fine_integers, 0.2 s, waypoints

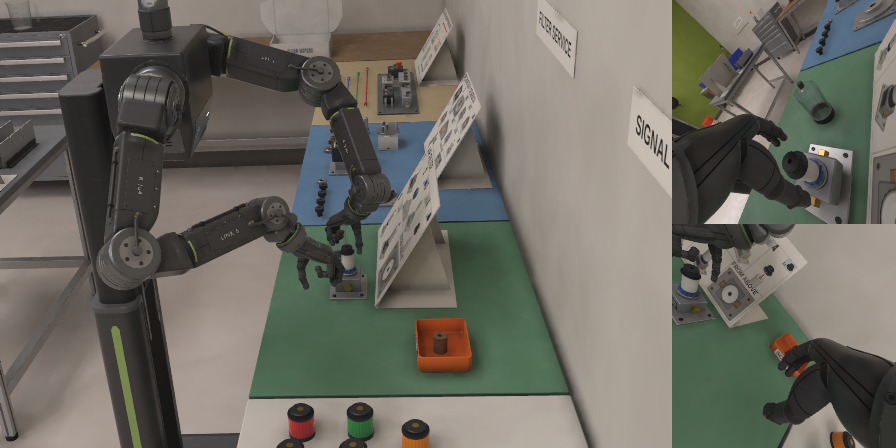R 370 -206 181, 0 0 -100, 96 26 0, 44, tips 13 11 104, 20 68 105, 5 68 105, -9 34 56, -18 33 50. L 419 82 121, 0 0 -100, 74 -67 0, 68, tips 12 1 105, 20 -79 105, 5 -80 105, -8 -34 55, -18 -33 50. Base. Camera 482 -1682 1002, -4 90 -42, 100 3 -5
36988,-20605,18088,19057,24932,39,4415,1260,1090,10426,2043,6756,10493,505,6774,10512,-855,3377,5555,-1776,3333,4980,41914,8219,12081,-28693,-12783,-62,6801,1236,122,10486,1977,-7926,10523,529,-7952,10509,-845,-3420,5527,-1775,-3310,4978,0,0,0

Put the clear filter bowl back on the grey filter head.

36988,-20561,18101,19056,24932,36,4392,1267,1035,10428,2041,6770,10494,502,6777,10508,-857,3376,5552,-1841,3337,4916,41941,8334,12316,-23896,-20404,-25,6792,1243,111,10489,1984,-7957,10553,533,-7969,10541,-847,-3420,5527,-1830,-3318,4920,-13,3,1
